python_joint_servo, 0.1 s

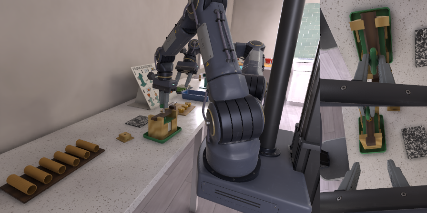R joints 84 47 97 103 147 -77 -67, 392 -276 216, 6 58 -81, 99 -11 -1, 50. L joints -60 49 -25 88 4 59 109, 404 -98 148, 1 0 -100, 94 -33 1, 17. Torso joints 498. Base. Camera 5 703 432, 44 -84 -31, -88 -47 1
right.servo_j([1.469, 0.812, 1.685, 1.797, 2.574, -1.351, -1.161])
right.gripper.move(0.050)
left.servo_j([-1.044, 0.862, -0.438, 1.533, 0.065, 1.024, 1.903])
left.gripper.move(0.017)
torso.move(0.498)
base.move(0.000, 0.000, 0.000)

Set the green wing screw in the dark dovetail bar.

right.servo_j([1.468, 0.811, 1.686, 1.796, 2.574, -1.352, -1.161])
left.servo_j([-0.959, 0.839, -0.304, 1.538, -0.056, 1.012, 1.460])
left.gripper.move(0.000)
